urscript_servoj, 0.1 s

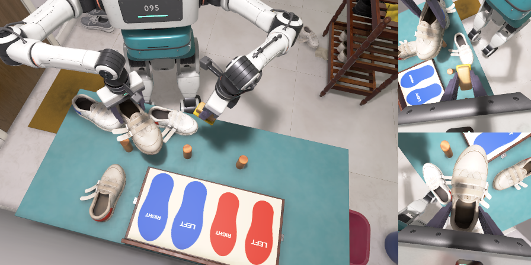R joints 102 30 -88 101 -78 96 -139, 433 -104 179, 0 -1 -100, 52 -86 0, 76. L joints 100 34 -79 78 112 -104 -75, 485 148 245, -16 -24 -96, -82 57 0, 33. Torso joints 303. Base. Camera 875 59 961, -40 7 -91, 11 99 3
servoj([1.7754, 0.5240, -1.5394, 1.7648, -1.3692, 1.6753, -2.4297]) # right
rq_move(104) # right
servoj([1.7446, 0.5967, -1.3758, 1.3581, 1.9556, -1.8159, -1.3010]) # left
rq_move(190) # left
set_torso([0.303])
set_base([0.000, 0.000, 0.0000])

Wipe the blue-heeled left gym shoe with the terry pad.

servoj([1.7760, 0.3533, -1.5305, 1.7111, -1.3642, 1.6543, -2.5094]) # right
rq_move(123) # right
servoj([1.7471, 0.5949, -1.3757, 1.3608, 1.9551, -1.8160, -1.2965]) # left
rq_move(255) # left
set_torso([0.302])
set_base([0.000, 0.000, -0.0001])
